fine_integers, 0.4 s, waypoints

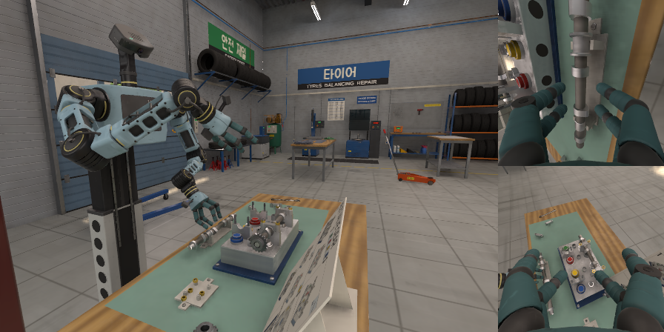R 593 -77 399, 28 73 -63, 93 -37 -1, 112, tips 19 -66 131, 19 66 131, -19 29 131, -19 -29 131. L 398 59 64, 66 1 -75, -75 -1 -66, 42, tips 19 29 131, 19 -30 132, -19 -29 131, -19 29 131. Base. Camera 961 -772 463, -42 89 -17, 91 42 -1
59348,-7663,39913,-20369,-13807,-9733,11170,1859,-6640,13137,1857,6567,13066,-1857,2862,13088,-1857,-2901,13144,39757,5886,6383,-18152,17885,-6695,4233,1857,2896,13141,1857,-2957,13151,-1857,-2900,13115,-1857,2938,13097,0,0,0

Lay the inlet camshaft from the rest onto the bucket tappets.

59333,-7612,40003,-20370,-13891,-9776,11137,1859,-6639,13138,1857,6565,13064,-1857,2899,13100,-1857,-2870,13138,42089,6095,3983,-18165,17878,-6745,4207,1857,2874,13138,1857,-3003,13139,-1857,-2888,13082,-1857,2913,13108,-24,-55,-6
